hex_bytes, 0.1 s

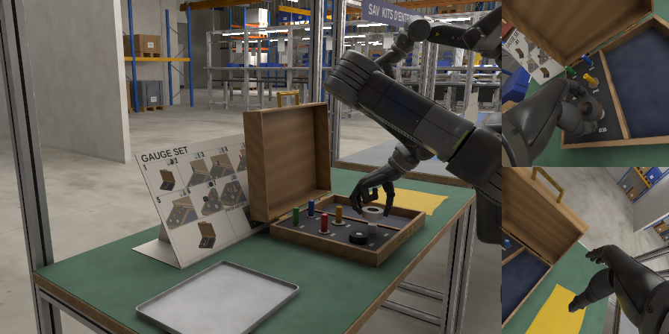R 409 84 1400, 0 100 0, -85 0 53, 96, tips 15 -12 123, 21 106 124, 4 106 125, -13 107 122, -28 104 102. L 327 378 1090, -1 100 -1, 92 0 -40, 50, tips 16 -14 124, 24 -80 125, 7 -79 125, -10 -42 56, -22 -42 51. Base. Camera 473, 0 23 97, 100 0 0

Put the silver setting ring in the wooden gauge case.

8008008008008008000008008008008008008008008008008008008008008008007FC801841800800800A19800800800800800800800800800800800800800800800800800800
